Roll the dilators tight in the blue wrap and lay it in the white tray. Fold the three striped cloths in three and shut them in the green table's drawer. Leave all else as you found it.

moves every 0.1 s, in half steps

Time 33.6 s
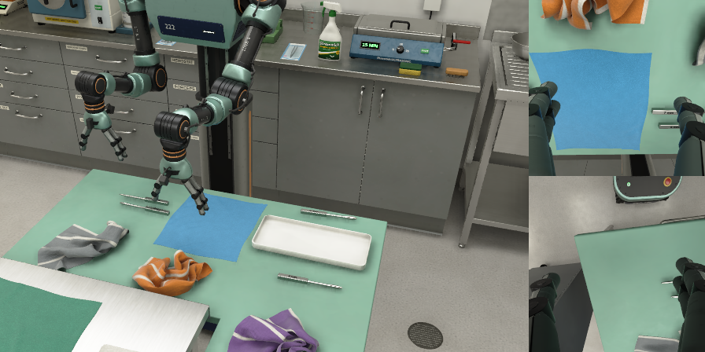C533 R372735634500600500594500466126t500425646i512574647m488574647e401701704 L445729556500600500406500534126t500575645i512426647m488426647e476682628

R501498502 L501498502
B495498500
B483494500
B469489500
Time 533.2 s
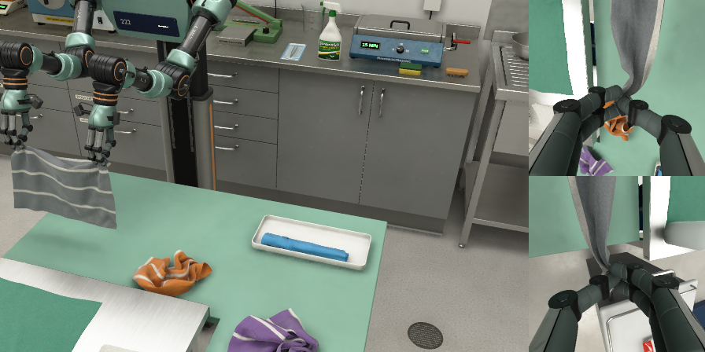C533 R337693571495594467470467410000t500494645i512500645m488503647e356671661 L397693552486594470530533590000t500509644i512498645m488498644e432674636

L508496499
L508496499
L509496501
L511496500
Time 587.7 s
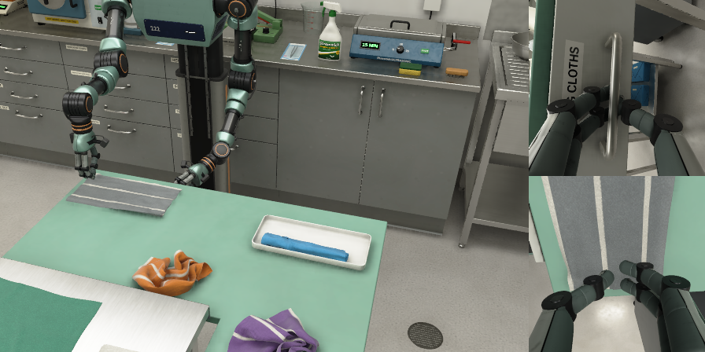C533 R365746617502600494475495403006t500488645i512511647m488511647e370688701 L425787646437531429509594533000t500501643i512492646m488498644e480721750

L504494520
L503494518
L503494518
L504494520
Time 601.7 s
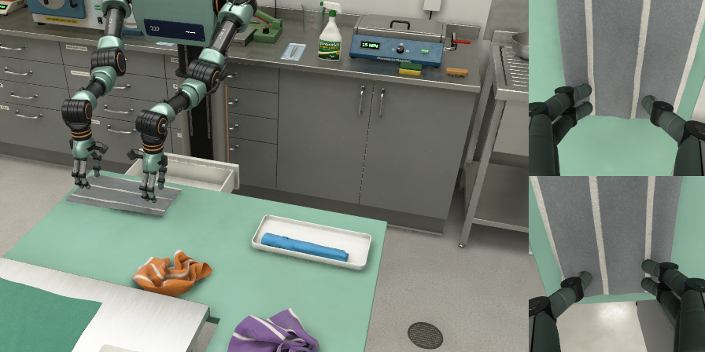C533 R364751617502600496473497404055t500463646i512536647m488536647e368686699 L419751600496600498527503596056t500537645i512464646m488464646e452687676

hold
hold
hold
R499496503
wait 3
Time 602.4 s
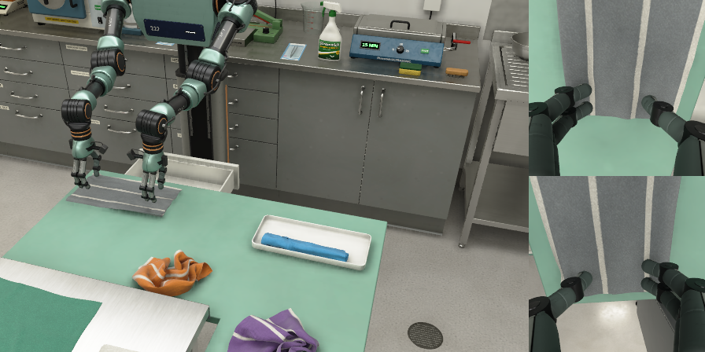C533 R364751617502600496473497404055t500463646i512536647m488536647e368686699 L419751600496600498527504596056t500537645i512464646m488464646e452687676

R501502504 L502500506
R502506506 L502504506
R500510506 L502510506
R500516506 L502516508
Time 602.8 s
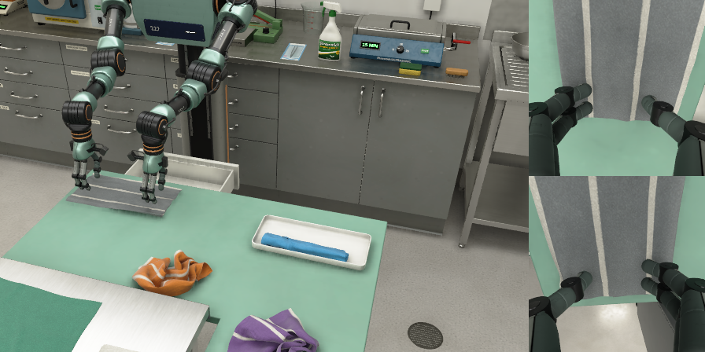C533 R364753617502600496473496404055t500463646i512536647m488536647e368686699 L419753600495600498527504596056t500537645i512464646m488464646e452688676

R500518506 L503518510
R502516508502498499500 L503516510502498499500
R502512506 L502512508
R502508506 L501506504
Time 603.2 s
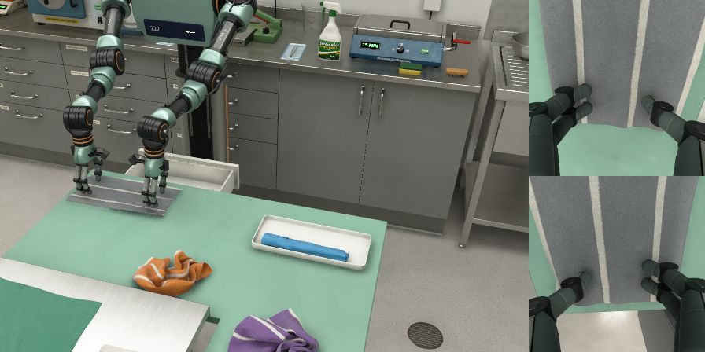C533 R364756618503600497474498403055t500463646i512536647m488536647e367685699 L419756601496600498526503597056t500537645i512464646m488464646e452688676

L501502504
hold
hold
R499498504 L501498504
R499502504 L501502504
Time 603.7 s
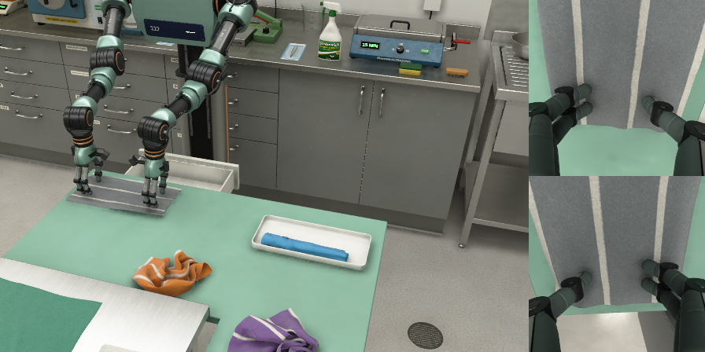C533 R364757618503600497474498403055t500463646i512536647m488536647e367685699 L419757602496600498526503597056t500537645i512464646m488464646e452688676

R499502504 L501504504
R501502504 L499504504
R501504504 L499502504
L501504504
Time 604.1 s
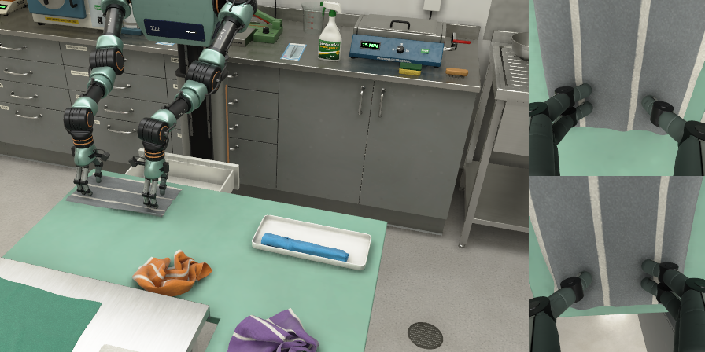C533 R364758618503600497474497403055t500463645i512536647m488536647e367685698 L419758602496600498526503597056t500537645i512464646m488464646e452688676

hold
L501504502
hold
Lt500500501
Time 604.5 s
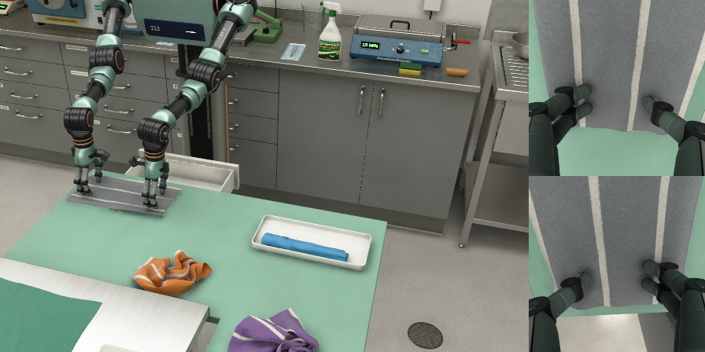C533 R364758618503600497474497403055t500463645i512536647m488536647e367684698 L419758602496600499526502597056t500537645i512464646m488464646e452687675

hold
Lm500499501
hold
Rt500505500i500495500m500495500 Lt500495500i500505500m500505500
L501506504
Ri500495500m500495500 Lt500495500m500505500
Rt500505500i500495500m500495500 Lt500495500i500505500m500505500
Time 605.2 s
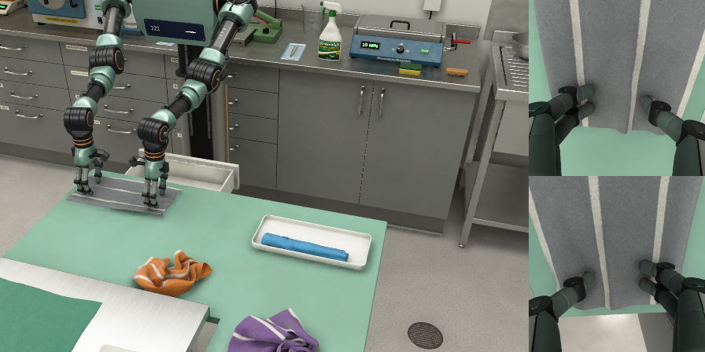C533 R364758618503600497474497403048t500467645i512532647m488532647e367684698 L419758602496600499526502597050t500534646i512468646m488468647e452687675

R501506504t500505500i500495500m500495500 Lt500495500i500505500m500505500
Rt500505500i500495500m500495500 L501504502t500495500m500505500
R499504504t500505500i500495500m500495500 Lt500495500i500505500m500505500
Rt500505500i500495500m500495500 Lt500495500i500505500m500505500
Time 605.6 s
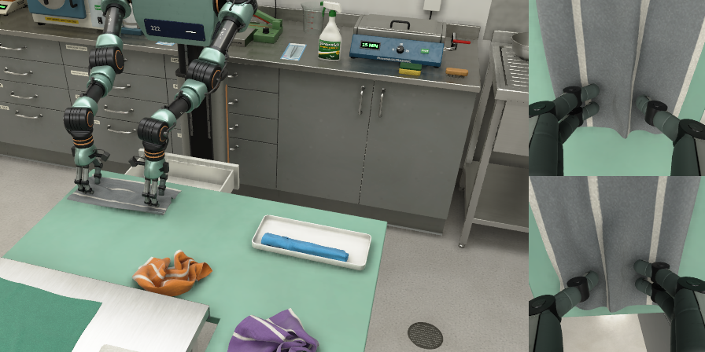C533 R364758618503600496474497403040t500471645i512527647m488529647e367684698 L419758602496600499526502597041t500530646i512472646m488472647e452687675

Rt500505500i500495500m500495500 L501506504t500495500m500505500
Rt500505500i500495500m500495500 Lt500495500i500504500m500505500
R502506506t500504500i500495500m500495500 Lt500495500i500504500m500505500
Rt500504500i500495500m500495500 L501504504t500495500i500504500m500505500
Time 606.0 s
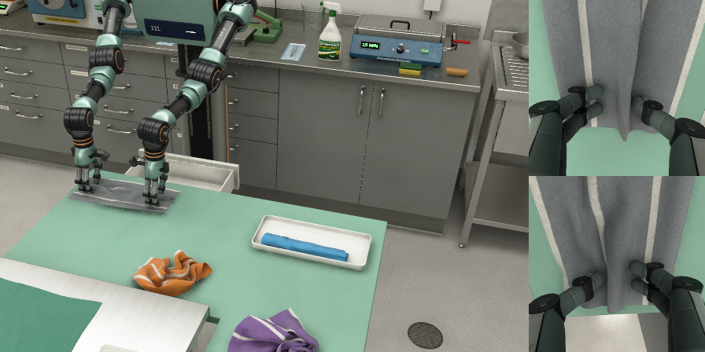C533 R364758618503600496474497403028t500477645i512521647m488523646e367684698 L419758602496600499526502597030t500525645i512478646m488478646e452687675

Rt500504500i500495500m500495500 Lt500495500i500504500m500505500
Rt500504500i500495500m500495500 Lt500496500i500504500m500505500
R500504506t500504500i500494500m500495500 L501506502t500496500i500504500m500504500
Rt500504500i500494500m500496500 Lt500496500i500504500m500504500
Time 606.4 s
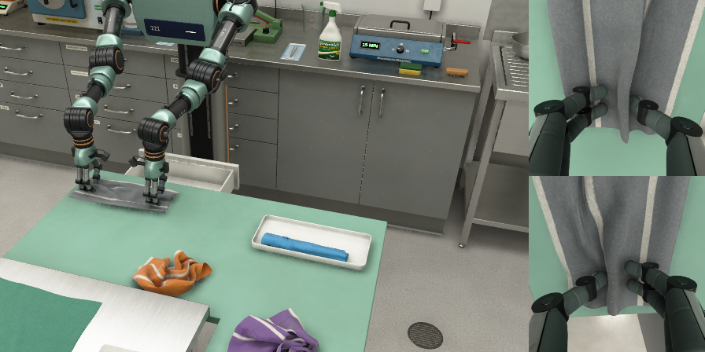C533 R364758617503600496474497403020t500480645i512517647m488518646e367684698 L419758602496600498526503597021t500520645i512482646m488482646e452687675

Rt500504500i500494499m500496500 L501504504t500496500i500504500m500504500
R499506504t500504501i500494500m500496501 Lt500496500i500504500m500504500
Rt500504500i500495500m500496500 Lt500496500i500504500m500504500
Rt500504500i500495500m500496500 Li500504500m500504500
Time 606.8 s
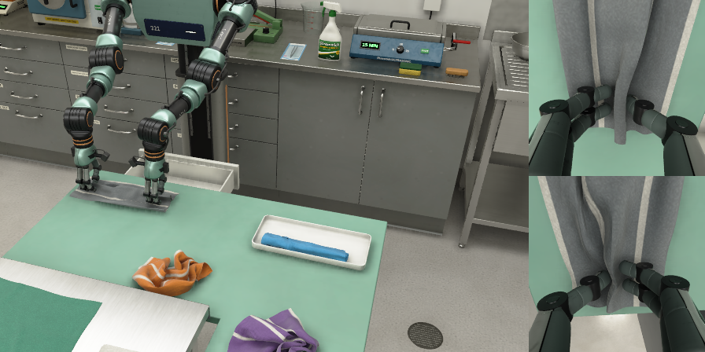C533 R364758617503600496474497403010t500484645i512511647m488514646e367684698 L419758601496600498526503597012t500515645i512486646m488487646e452687675

R500506506t500505500i500494500m500495500 L501506504t500497501i500504501
Rt500505500 Lt500497501i500504500m500503501
R500504506t500505500i500494500m500496500 Lt500497501i500505500m500503501
Rt500506500i500494500m500495500 Lt500496501i500505500m500504501
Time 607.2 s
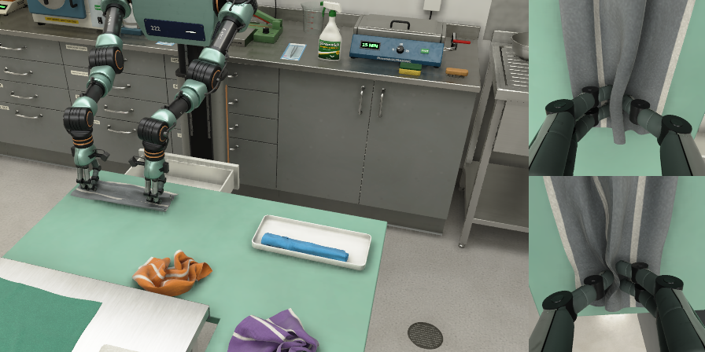C533 R364757617503600496474497403002t500488646i512506647m488509647e367684698 L419758601496600498526503597003t500511645i512491647m488491646e452687675

Rt500502499i500494499m500495500 Lt500495500i500505500m500505500
Ri500498499m500494500 L502506506t500499500i500506500m500505500
Rm500493499 Li500507499m500506499
Rm500493499 L501506504i500508499m500507499
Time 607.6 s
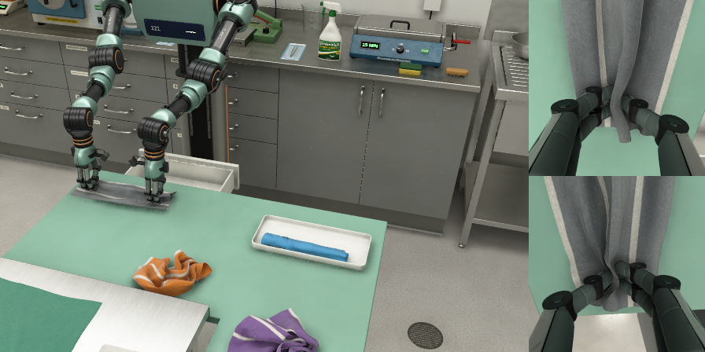C533 R364757617503600496474497403001t500487646i512505648m488507647e367684698 L419757601496600498526503597001t500511646i512493648m488493647e452687675

Rt500508497i500493497m500495498 Lt500497499i500504498m500502499
Rt500518492i500485493m500489494 Lt500487494i500510495m500508496
Rt500527486i500478489m500482490 Lt500477489i500517491m500515492
Rt500528484i500477488m500480489 L502504506t500471483i500522487m500521488
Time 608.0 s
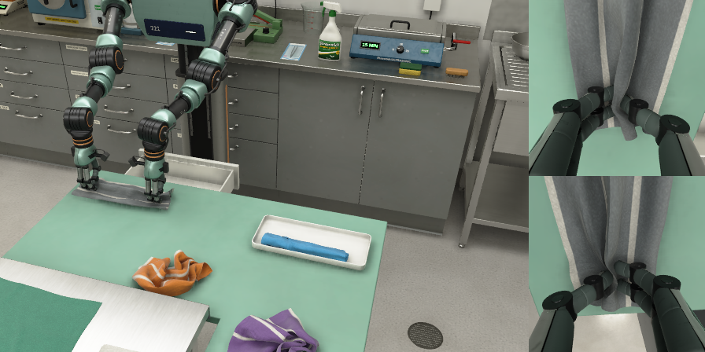C533 R364757617503600496474497403000t500488646i512504647m488505647e367684698 L419758601496600498526503597000t500510646i512495647m488496646e452687675

Lt500473484i500522488m500520489
L503504503
Rm500480489
hold
L501506504
hold
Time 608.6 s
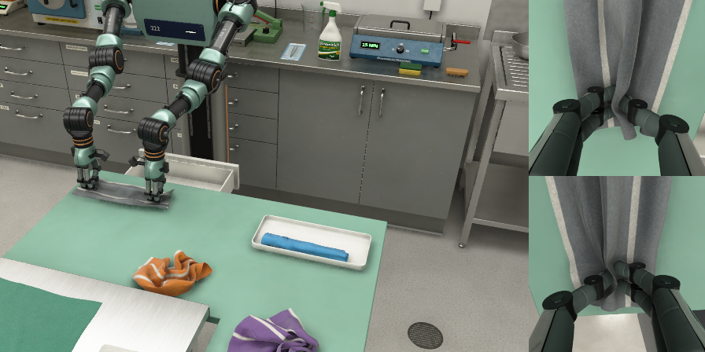C533 R364757617503600496474497403000t500488646i512504647m488505647e367684698 L419758601496600498526503597000t500509645i512496647m488496646e452687675

hold
hold
R500506506 L503504503
hold
hold
hold
L501506504
hold
hold
hold
L503504503
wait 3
R500504508 L501502504
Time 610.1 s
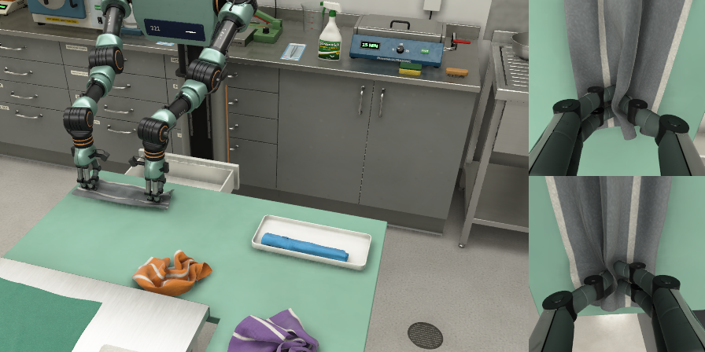C533 R364757617503600496474497403000t500488646i512504647m488505647e367684698 L419758601496600498526503597000t500509645i512496647m488496646e452687675

R500498508 L503496503499502498500
R500490508 L503488503
R500480506500502500500 L501478504
R500468508 L502466506
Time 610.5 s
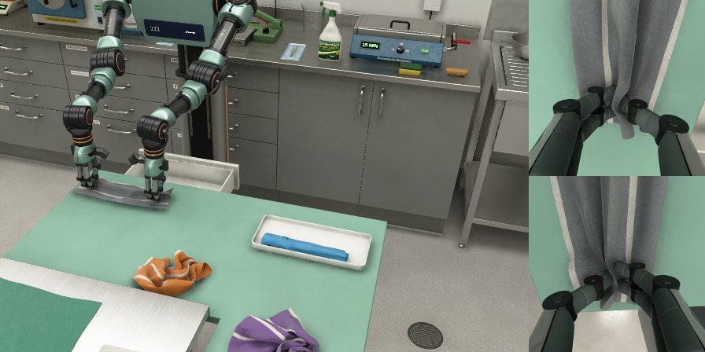C533 R364755618503600497473497404000t500488646i512504647m488505647e368686699 L419755601496600498527503596000t500509645i512496647m488496646e452688676

R500462508 L502460506
R502458506502500499500 L504456505502500499500
R502458506 L503456503
R499460504502500499500 L503458503502500499500
